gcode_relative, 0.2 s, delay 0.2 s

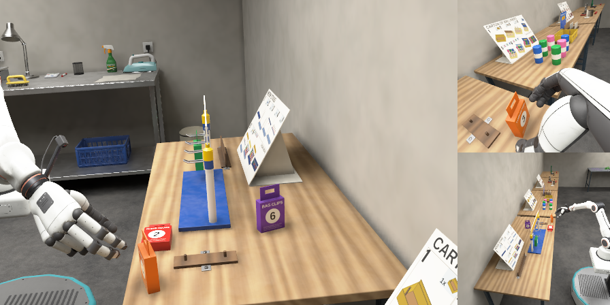R 568 -646 123, 67 18 -72, 25 -97 0, 84, tips 21 14 177, 34 119 178, 9 119 178, -14 57 94, -30 55 84. Base. Camera 772 -1610 616, 7 95 -31, 99 -9 -5

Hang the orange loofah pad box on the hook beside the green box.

G91 G1 X5.4 Y-7.5 Z-11.2 A0.0 B0.0 C0.0 S84.0
